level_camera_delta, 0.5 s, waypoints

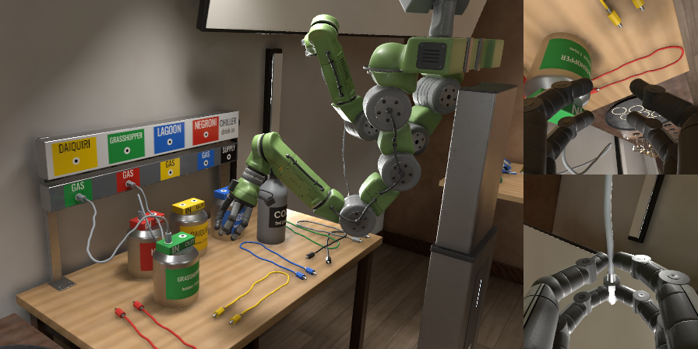R 185 47 1668, 4 19 98, -96 28 -1, 3, tips 18 -9 148, 18 10 148, -18 11 146, -18 -10 146. L -78 526 1227, -42 88 -23, 31 -10 -95, 34, tips 19 25 147, 18 -25 147, -18 -25 147, -18 25 147. Base. Camera 767, 1 28 96, 100 -4 0

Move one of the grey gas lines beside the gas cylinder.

R392502442471452542497t500513494i500482492m500488495r500511495 L500500500500500500499t500500500i500500500m500500500r500501500 B500500500
